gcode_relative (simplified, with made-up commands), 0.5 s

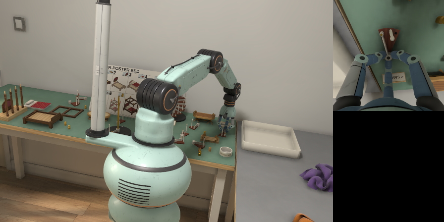R 595 -249 25, 0 1 -100, 59 81 1, 12, tips 0 -14 146, 12 7 146, -12 7 146. Base. Camera -1071 -282 795, 90 21 -39, 26 -96 8

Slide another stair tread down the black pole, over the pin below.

G91 G1 X-0.3 Y0.3 Z74.0 A0.0 B0.0 C0.0 S0.0
M100 (thumb) 0.0 1.4 0.3
M100 (index) -0.7 -1.8 -0.5
M100 (middle) 1.9 -1.1 -0.7
